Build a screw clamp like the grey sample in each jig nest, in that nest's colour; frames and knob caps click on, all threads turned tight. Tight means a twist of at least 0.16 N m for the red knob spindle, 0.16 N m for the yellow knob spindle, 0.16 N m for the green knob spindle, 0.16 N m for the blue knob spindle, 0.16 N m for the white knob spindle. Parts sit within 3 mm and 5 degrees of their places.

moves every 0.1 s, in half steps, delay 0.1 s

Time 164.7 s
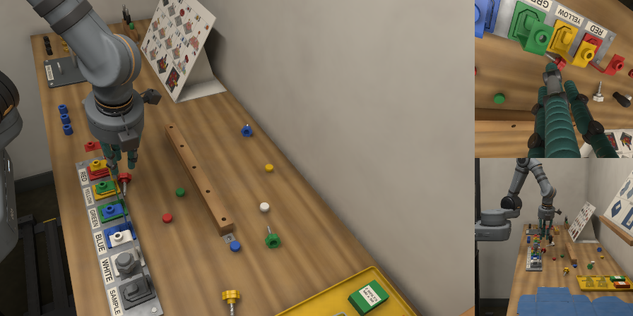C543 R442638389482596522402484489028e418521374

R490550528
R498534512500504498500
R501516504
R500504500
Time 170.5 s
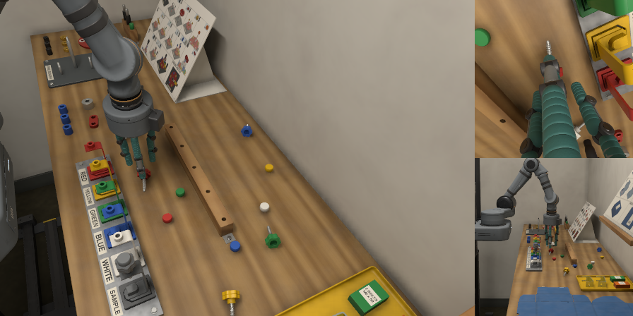C543 R448651402498600506436503423050e420527388

R496496513470398501500
R496496513468398505500
R496496513467400511500
R498494514466402518500
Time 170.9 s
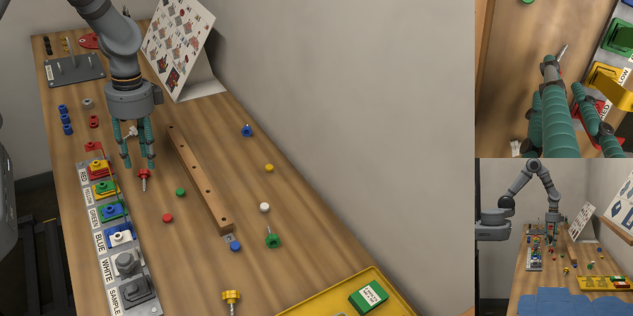C543 R447651405503599484507483402050e417529398

R499496516465404524500e497528555
R497496519464406528500
R493498519466416530500
R495500517470428529500
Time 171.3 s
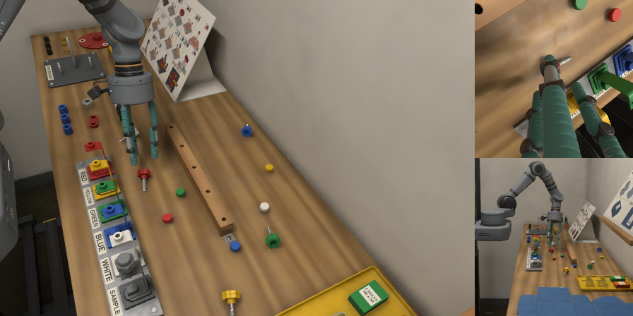C543 R447649408507592462573469439050e416535410

R498506511481454519500
R499512504
R498510498498498502500
R500504498500500500500
